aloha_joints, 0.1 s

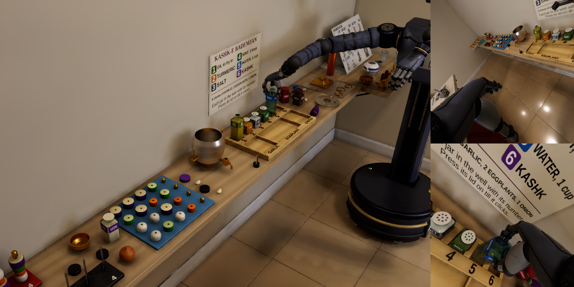R joints 71 53 -64 61 -142 98 -93, 583 -583 148, -9 -1 -100, 3 -100 1, 44, tips 15 17 124, 24 76 125, 7 76 125, -10 43 56, -22 42 51. L joints 86 18 -54 99 60 -102 45, 546 15 367, 0 0 -100, -93 37 0, 96, tips 15 12 123, 21 -106 124, 4 -106 125, -13 -107 122, -28 -104 102. Torso joints 675. Base. Camera 2465 479 1192, -68 -51 -53, -61 79 1
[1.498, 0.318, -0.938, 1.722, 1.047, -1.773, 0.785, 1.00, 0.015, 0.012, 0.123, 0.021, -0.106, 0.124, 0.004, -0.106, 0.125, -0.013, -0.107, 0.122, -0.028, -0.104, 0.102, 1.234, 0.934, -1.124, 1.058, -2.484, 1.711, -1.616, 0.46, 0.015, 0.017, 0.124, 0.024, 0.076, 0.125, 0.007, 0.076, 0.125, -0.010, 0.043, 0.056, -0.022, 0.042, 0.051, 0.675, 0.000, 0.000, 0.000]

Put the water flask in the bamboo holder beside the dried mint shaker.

[1.498, 0.320, -0.937, 1.724, 1.048, -1.773, 0.785, 1.00, 0.015, 0.012, 0.123, 0.021, -0.106, 0.124, 0.004, -0.106, 0.125, -0.013, -0.107, 0.122, -0.028, -0.104, 0.102, 1.225, 0.936, -1.124, 1.063, -2.483, 1.706, -1.609, 0.31, 0.017, 0.049, 0.116, 0.022, 0.060, 0.121, 0.006, 0.059, 0.120, -0.010, 0.043, 0.056, -0.021, 0.041, 0.051, 0.675, 0.000, 0.000, 0.000]
